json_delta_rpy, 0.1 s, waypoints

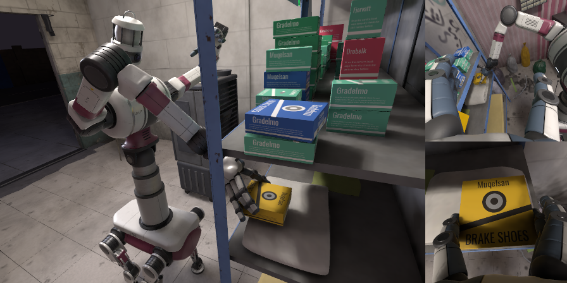R 711 -199 116, 77 0 -64, -1 -100 -1, 117, tips 0 -70 146, 23 77 145, 0 65 149, -23 91 139. L 362 183 530, 18 -95 -25, -90 -6 -42, 126, tips 0 76 145, 23 -74 147, 0 -74 147, -23 -74 147. Camera 873 -720 523, -46 80 -39, 88 47 -8

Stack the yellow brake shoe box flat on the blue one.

{"right": {"position": {"x": -17.5, "y": 10.0, "z": 0.9}, "rotation": {"roll": -0.1, "pitch": 0.1, "yaw": 0.0}, "grip": 0.81, "thumb": {"thumb_x": 0.0, "thumb_y": 22.8, "thumb_z": 5.7}, "index": {"index_x": 0.0, "index_y": 0.1, "index_z": -0.1}, "middle": {"middle_x": 0.0, "middle_y": -36.6, "middle_z": 4.0}, "ring": {"ring_x": 0.0, "ring_y": -4.9, "ring_z": 3.2}}, "left": {"position": {"x": -0.7, "y": 0.1, "z": 0.2}, "rotation": {"roll": 0.0, "pitch": 0.0, "yaw": 0.1}}}
